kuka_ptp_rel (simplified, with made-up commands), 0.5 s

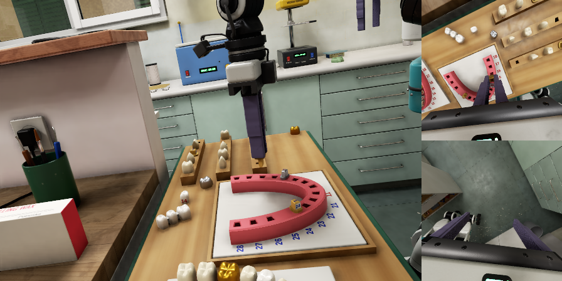R joints 148 62 -127 98 -64 102 -150, 407 -375 261, 0 0 -100, 0 -100 0, 128. L joints 21 132 -46 116 122 -60 21, 253 533 109, 0 0 -100, 47 -88 0, 14. Torso joints 354. Base. Camera -113 957 322, 72 -62 -31, -68 -72 -16

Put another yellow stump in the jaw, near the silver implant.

L: PTP_REL {A1 -1.56, A2 -2.01, A3 -1.36, A4 0.48, A5 -2.43, A6 3.09, A7 1.98}
L: GRIP(0.0)
